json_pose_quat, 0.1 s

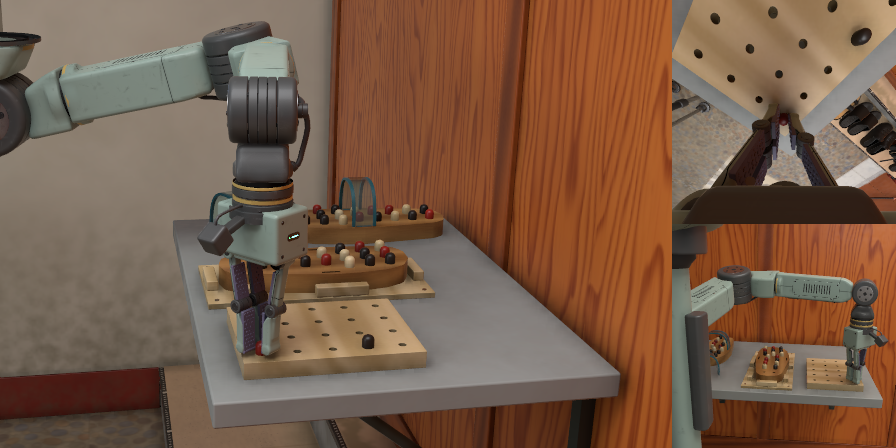R 566 -445 42, 1 0 -100, 69 -72 1, 11. Camera 483 -1427 465, 15 95 -29, 99 -15 3
{"arm": {"position": [0.566, -0.445, 0.042], "rotation": [0.002, 0.928, 0.372, 0.002], "gripper": 0.011}}

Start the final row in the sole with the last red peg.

{"arm": {"position": [0.566, -0.445, 0.054], "gripper": 0.000}}
